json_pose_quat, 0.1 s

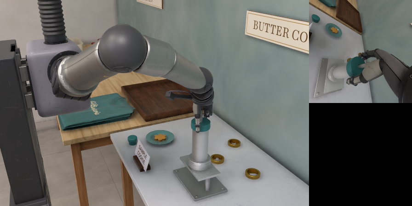R 430 -200 1023, 0 0 -100, 64 77 -1, 69, tips 12 -1 105, 20 80 105, 6 80 105, -9 33 55. Base. Camera -6 -982 1488, 31 86 -40, 93 -36 -3
{"arm": {"position": [0.430, -0.200, 1.023], "rotation": [0.001, -0.341, -0.940, 0.003], "gripper": 0.069, "thumb": [0.012, -0.001, 0.105], "index": [0.020, 0.080, 0.105], "middle": [0.006, 0.080, 0.105], "ring": [-0.009, 0.033, 0.055]}, "base": [0.000, 0.000, 0.000]}

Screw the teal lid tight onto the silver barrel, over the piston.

{"arm": {"position": [0.431, -0.203, 1.022], "rotation": [0.000, -0.073, -0.997, 0.002], "thumb": [0.013, -0.001, 0.105]}}
